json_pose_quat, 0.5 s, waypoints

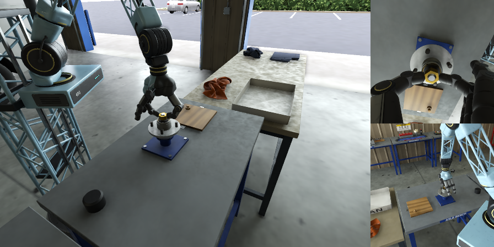R 555 -165 145, 0 0 -100, -96 30 0, 29, tips 0 -28 158, 30 98 175, 0 24 160, -30 103 173. Camera 666 -818 545, -3 83 -55, 100 2 -2
{"arm": {"position": [0.555, -0.165, 0.145], "rotation": [0.002, -0.593, 0.805, 0.001], "gripper": 0.029, "thumb": [0.000, -0.028, 0.158], "index": [0.030, 0.098, 0.175], "middle": [0.000, 0.024, 0.160], "ring": [-0.030, 0.103, 0.173]}}

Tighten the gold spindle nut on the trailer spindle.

{"arm": {"position": [0.555, -0.166, 0.146], "rotation": [0.001, -0.864, 0.504, 0.001], "gripper": 0.039, "thumb": [0.000, -0.032, 0.158], "index": [0.030, 0.114, 0.166], "middle": [0.000, 0.030, 0.160], "ring": [-0.030, 0.118, 0.164]}}
